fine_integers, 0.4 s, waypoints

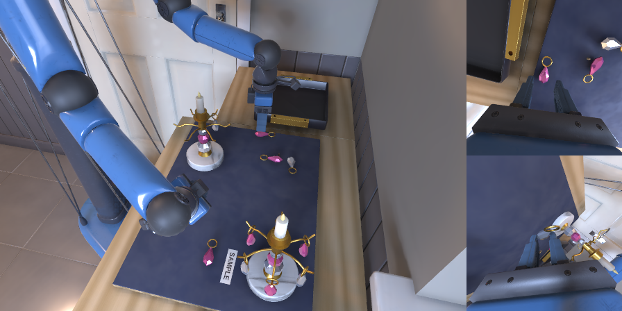R 444 -295 81, -7 75 -66, -75 39 53, 24. L 556 17 67, 0 0 -100, 12 -99 0, 42. Base. Camera 634 -731 668, -16 69 -71, 98 22 0
44448,-29461,8059,-11258,23742,11230,2381,55591,1703,6705,31344,1953,-15,4168,0,0,0

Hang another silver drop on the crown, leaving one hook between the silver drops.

46513,-24907,9059,-2031,29392,12680,0,55573,1722,6713,31298,2104,-16,4168,6,0,-1
